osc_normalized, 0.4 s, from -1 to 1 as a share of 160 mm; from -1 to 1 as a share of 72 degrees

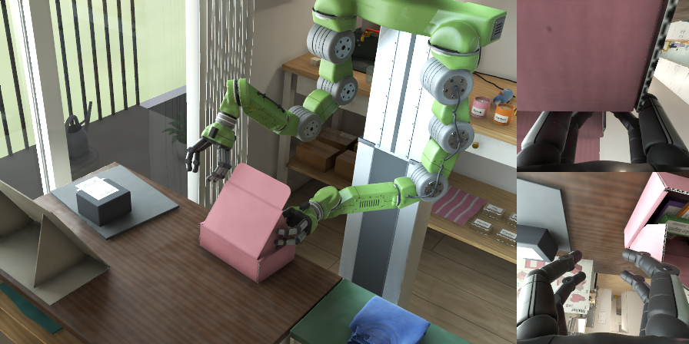R 567 -250 1062, 57 3 -82, -19 98 -10, 55, tips 18 -36 146, 18 35 146, -18 35 147, -18 -35 147. L 565 38 996, 100 5 5, -4 100 -2, 0, tips 18 7 145, 18 -5 145, -18 -5 146, -18 7 146. Base. Camera 1582 866 1968, -64 -57 -51, -69 73 5

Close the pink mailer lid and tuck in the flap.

[-0.064, 0.262, 0.299, -0.049, 0.155, 0.425, 0.13, 0.000, 0.000, 0.000, 0.000, 0.000, 0.000, 0.000, 0.000, 0.000, 0.000, 0.000, 0.000, -0.003, -0.001, 0.002, 0.000, 0.000, 0.000, 1.00, 0.000, 0.000, 0.000, 0.006, -0.007, 0.007, 0.000, 0.000, 0.000, 0.000, 0.000, 0.000, 0.000, 0.000, 0.000]
